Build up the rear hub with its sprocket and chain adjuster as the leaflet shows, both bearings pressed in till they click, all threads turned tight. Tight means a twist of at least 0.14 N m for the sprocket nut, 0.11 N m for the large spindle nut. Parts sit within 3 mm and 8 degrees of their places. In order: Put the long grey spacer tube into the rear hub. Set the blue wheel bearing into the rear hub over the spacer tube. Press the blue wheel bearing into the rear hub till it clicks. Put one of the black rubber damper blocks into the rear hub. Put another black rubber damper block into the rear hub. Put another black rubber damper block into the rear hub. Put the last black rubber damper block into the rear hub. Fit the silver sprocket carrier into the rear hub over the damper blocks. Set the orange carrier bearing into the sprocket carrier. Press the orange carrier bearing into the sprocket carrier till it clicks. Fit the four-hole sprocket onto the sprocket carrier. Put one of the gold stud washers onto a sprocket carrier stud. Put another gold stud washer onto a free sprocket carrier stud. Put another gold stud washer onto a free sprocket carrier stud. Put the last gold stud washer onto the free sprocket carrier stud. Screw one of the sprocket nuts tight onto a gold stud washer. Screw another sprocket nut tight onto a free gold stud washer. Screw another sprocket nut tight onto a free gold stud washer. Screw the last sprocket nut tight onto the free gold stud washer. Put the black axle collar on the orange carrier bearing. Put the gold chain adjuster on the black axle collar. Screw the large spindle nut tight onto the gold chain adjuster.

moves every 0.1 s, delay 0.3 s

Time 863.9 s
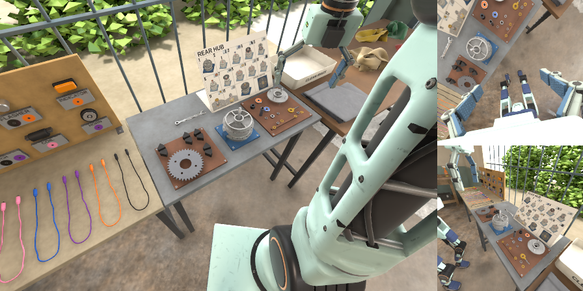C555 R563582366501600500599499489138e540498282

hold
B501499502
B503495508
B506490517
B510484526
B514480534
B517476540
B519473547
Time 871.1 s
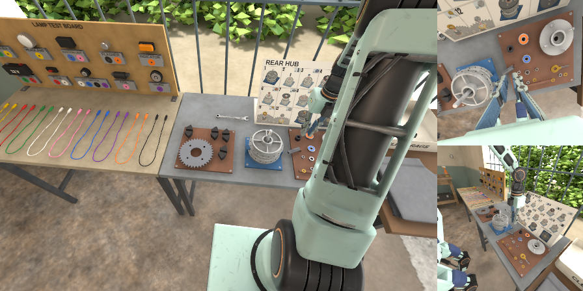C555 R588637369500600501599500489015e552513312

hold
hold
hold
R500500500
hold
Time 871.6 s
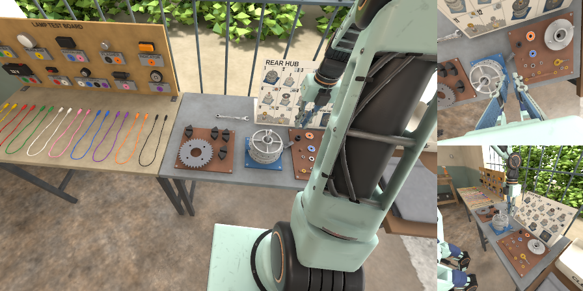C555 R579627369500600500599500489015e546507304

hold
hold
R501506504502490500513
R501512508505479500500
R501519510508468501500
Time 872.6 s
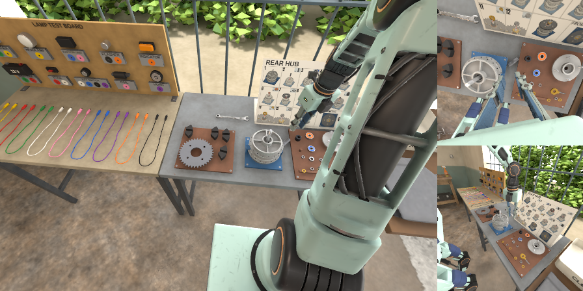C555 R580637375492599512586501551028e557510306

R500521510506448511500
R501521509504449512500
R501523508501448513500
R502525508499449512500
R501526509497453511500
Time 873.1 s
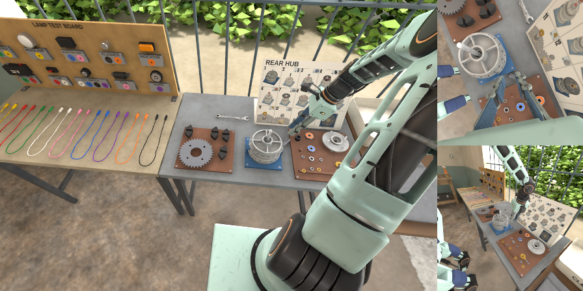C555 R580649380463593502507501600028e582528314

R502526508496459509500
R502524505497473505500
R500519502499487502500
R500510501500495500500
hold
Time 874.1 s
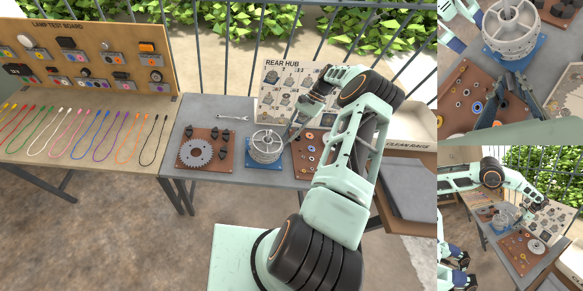C555 R581666384460584463431500573028e585568334

R500501499500500500496
R500503498
R500504497
R500504496
R501504496
R501505497
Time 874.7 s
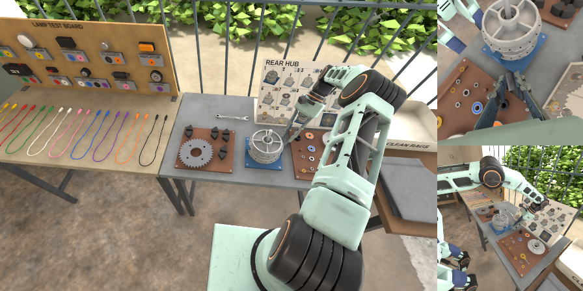C555 R581667383460584463431500573024e585567334

R500506498
R500506499
R500505500
R500505501
R500506500
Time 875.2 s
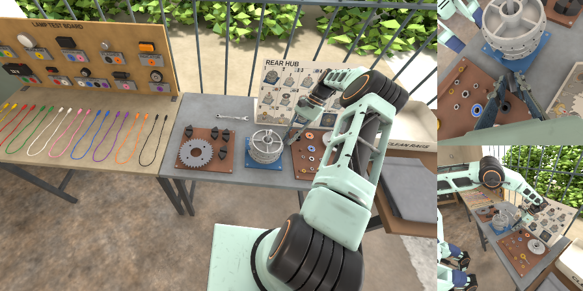C555 R581669381460584463431500573024e586567334

R500506500
hold
hold
hold
R500500500500500500489
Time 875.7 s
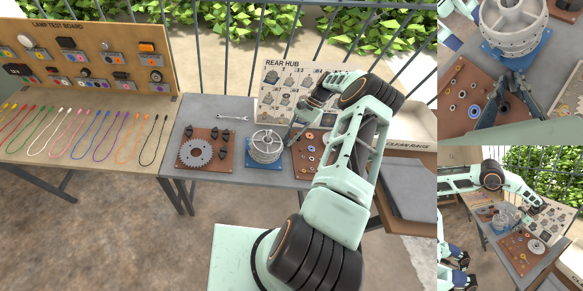C555 R581672381460584463431500573024e586570334

hold
hold
hold
hold
R500500500500500500494
hold
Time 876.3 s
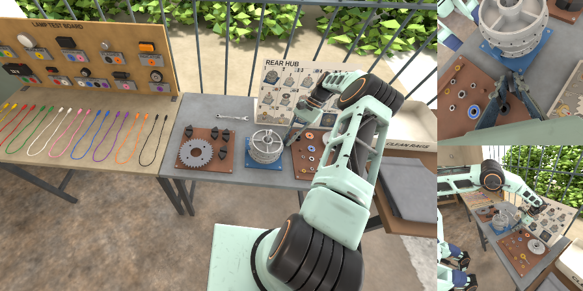C555 R581672382460584463431500573018e586570334

hold
R499487501500501499500
R498475504502504497500
R494472507508510490500
R491477507512516484500e484428480
R490482507514519479500e472427479
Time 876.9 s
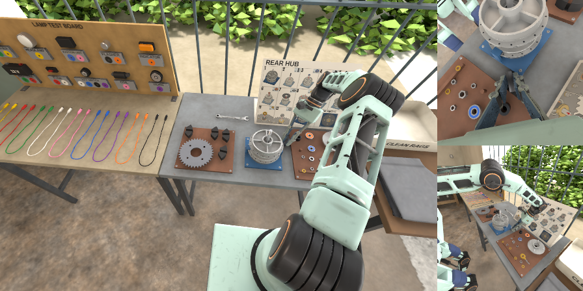C555 R581670381460584463432500573018e586568334

R490488508514519476500
R489494508512519475500
R489496509510519473500
R489498509508518473500
R490500510506518473500e426496512
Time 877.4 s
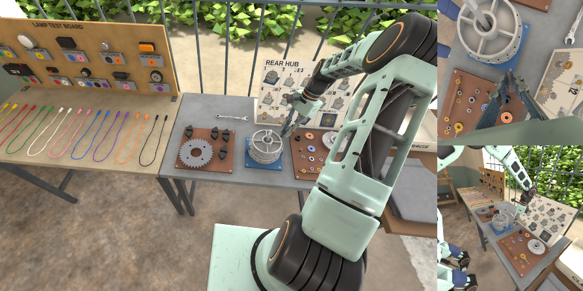C555 R577659386482598491455500589018e575535325

R490503511504518472500e423512517
R491505511503517471500e421527519
R491507512501517469500
R491508512499516468500
R491511513497514468500
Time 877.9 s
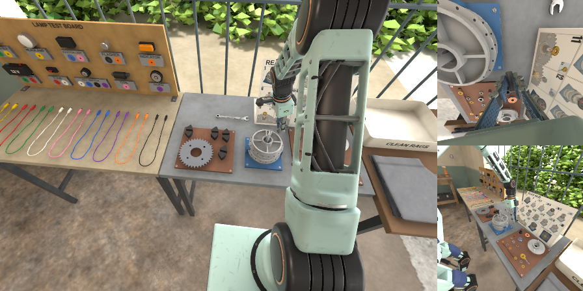C555 R571658391530595503488501599018e539528328

R492516512497512469500
R493520507497507477500
R494522502498502487500
R498516499499500494500
hold
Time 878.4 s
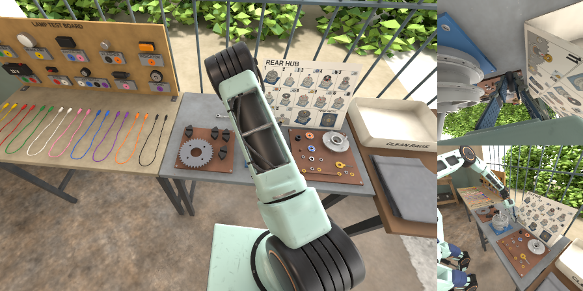C555 R566664398578561486518500598018e505567340

R500502500
hold
hold
hold
hold
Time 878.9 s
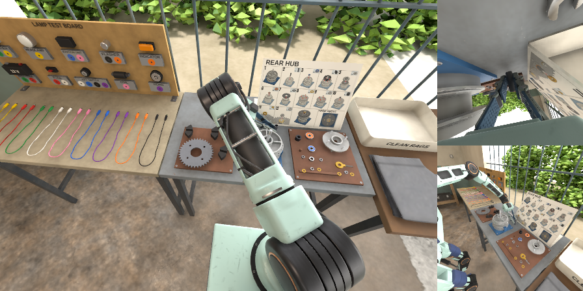C555 R565669398583554485518500598018e504574341

hold
R500502500
R500505500
R500506500
R500506500
R500506500
R500500500
hold
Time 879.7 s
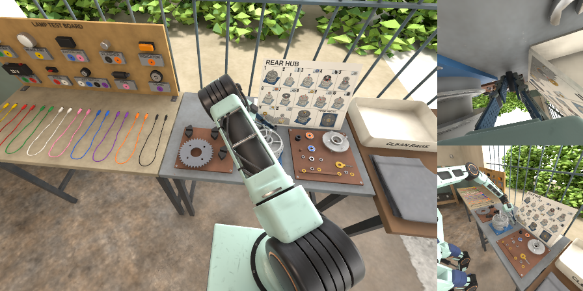C555 R565671398583554485518500598018e504576342

hold
hold
hold
hold
R500500500500500500517
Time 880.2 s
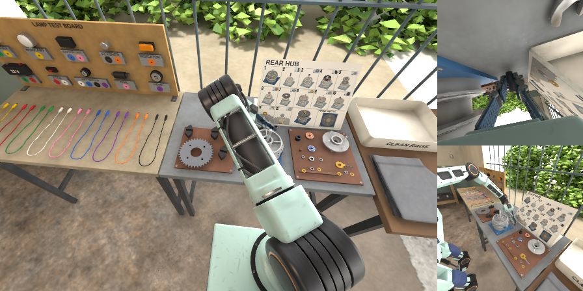C555 R565671398582554485518500598018e504575342

hold
hold
hold
hold
hold
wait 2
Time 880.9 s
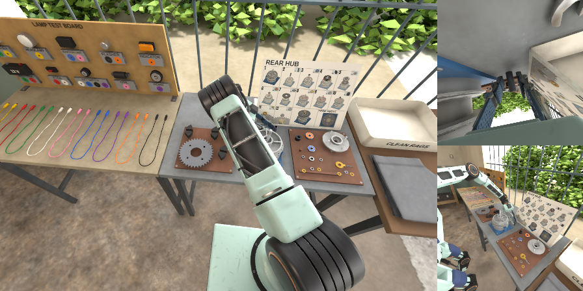C555 R565671398582554485518500598035e504575342

R501497500501500503500
R502492500502500509500
R502486500503501515500
R503483500504503522500
R504484500506508525500
R504486500507515524500
R503489501507520522500
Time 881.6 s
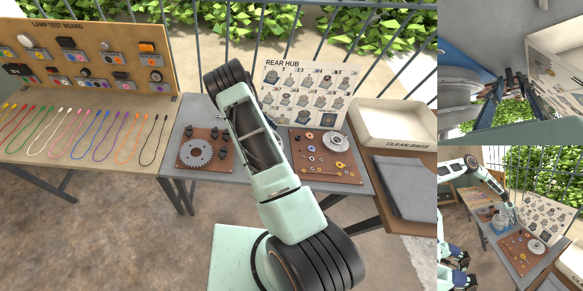C555 R566667398572567486519500598035e507565341

R503491501508522520500
R504492501510524518500
R504493500511525517500
R503494499511524515500
R503494499512523513500
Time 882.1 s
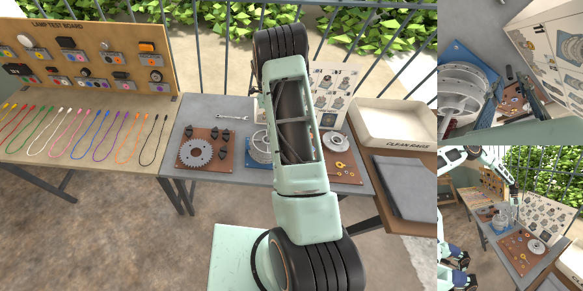C555 R568660398533592482550499587035e530546340

R502495498512519511500
R501497498510513509500
R501498499507507506500
hold
hold
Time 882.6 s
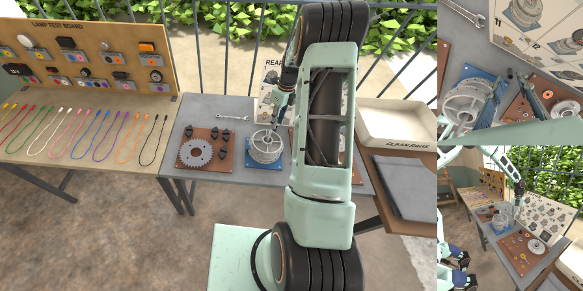C555 R569657397503600497581500558035e548533332

R500500500500500500500
hold
hold
hold
hold
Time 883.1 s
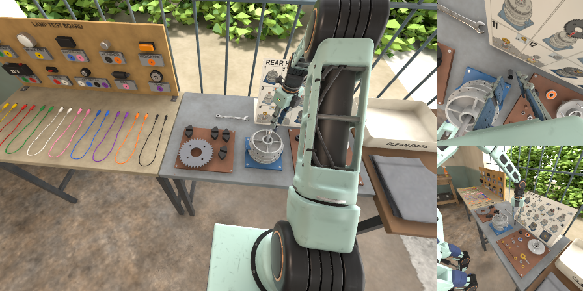C555 R569657397500600500583500556035e549532331

R501505499
R502510498
R501511499
R500509500
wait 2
R500500500500500500480
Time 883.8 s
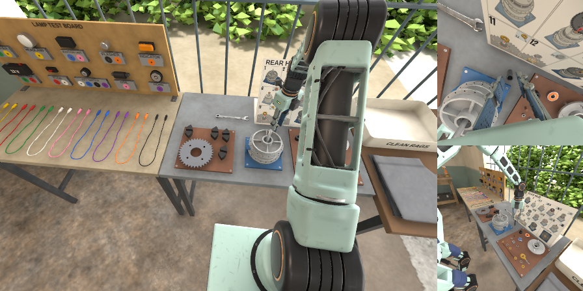C555 R570661397500600500582500557035e550534332

hold
hold
hold
hold
hold
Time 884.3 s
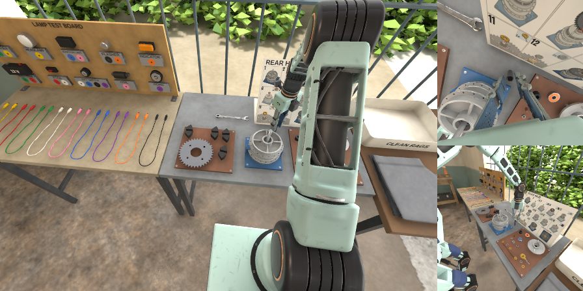C555 R570662397500600500582500557018e550534332

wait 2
R500487500
R500473499
R498457497
R496447494
R493440488
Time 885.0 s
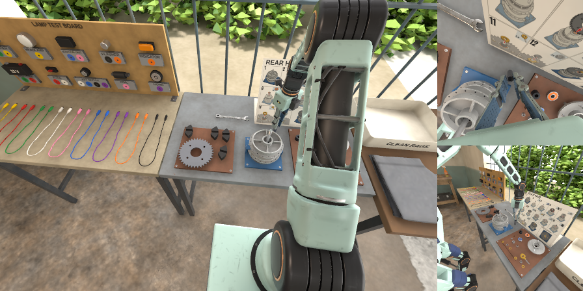C555 R570658397500600500583500557018e550533331

R489438481e487465465
R482443471
R475452464
R473467458
R473480458
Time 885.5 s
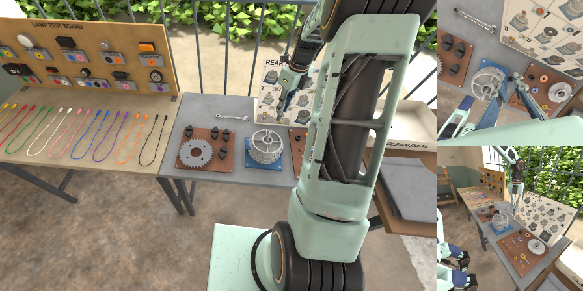C555 R565625388500600501583499556018e544513313

R479494467
R486503478
R493505490
R497502497
hold
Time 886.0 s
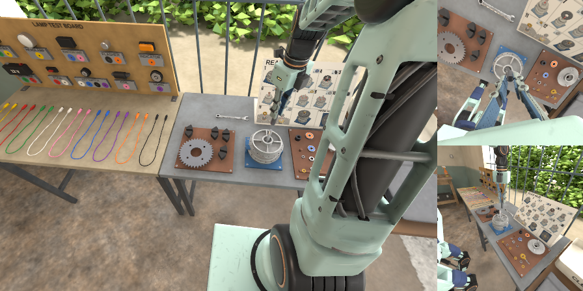C555 R553616370500600501583499556018e540502294

hold
hold
hold
hold
R500501500
R501503499
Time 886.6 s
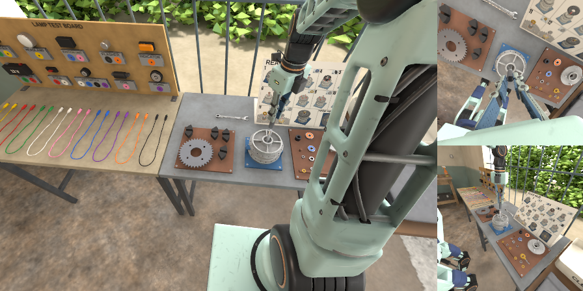C555 R552616369500600500583500556018e539502294

R501505498
R501505498
R501505498
R501505499
R501506500
R500506500
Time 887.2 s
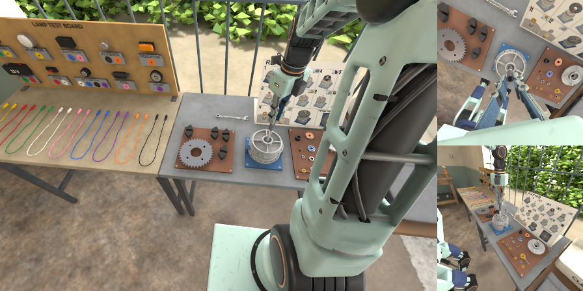C555 R553619368500600500583500556018e540502294

R500505500
hold
hold
hold
R500509500
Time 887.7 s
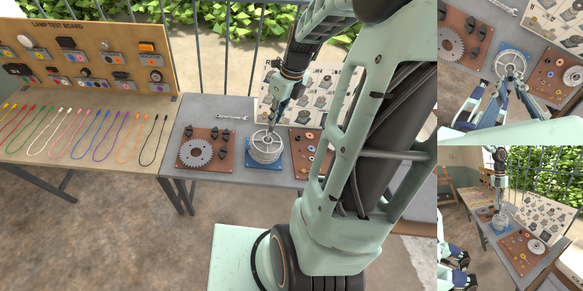C555 R553621368500600500583500556018e540503295

R500520500
R499526500
R499527501
R500532500
R500536501
R500532501
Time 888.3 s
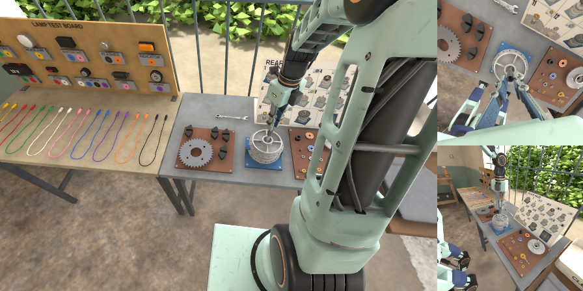C555 R553630368500600500583500556018e540505301

R500523501
R500512501
hold
hold
hold
